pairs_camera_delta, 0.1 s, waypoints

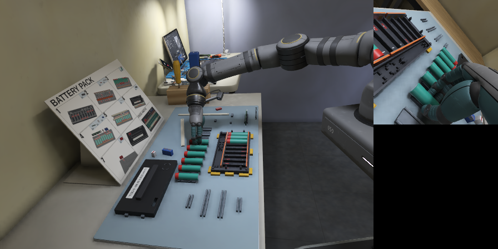R 41 53 900, 9 94 34, -23 35 -91, 13, tips 12 27 104, 18 53 106, 3 53 106. Base. Camera 481, -12 -89 -45

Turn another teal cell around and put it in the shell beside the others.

position x=-2 y=-12 z=-6 rotation rx=+0.2 ry=+0.5 rz=+0.2 grip=-13 thumb thumb_x=+1 thumb_y=+11 thumb_z=-4 index index_x=-1 index_y=-9 index_z=-3 middle middle_x=+0 middle_y=-7 middle_z=-3 | base forward=+1 left=-1 turn_left=+0.0
